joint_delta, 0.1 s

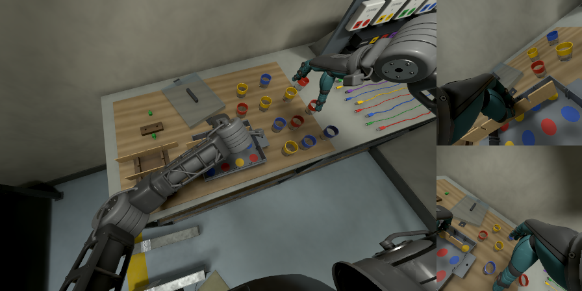R joints -20 84 39 130 76 -78 37, 444 -375 326, 0 1 -100, 100 0 0, 96, tips 15 -12 123, 21 106 124, 4 106 125, -13 107 122. L joints 52 -2 -71 91 12 -96 71, 494 -141 129, 3 0 -100, -100 2 -3, 0, tips 15 -39 124, 24 -51 126, 6 -52 126, -10 -42 56. Torso joints 417. Base. Camera 216 -20 698, 38 -14 -91, -33 -94 0

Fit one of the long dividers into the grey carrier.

R500499500501500500500500 L543469447448535526551501t501485495i498508497m500507496r500500500
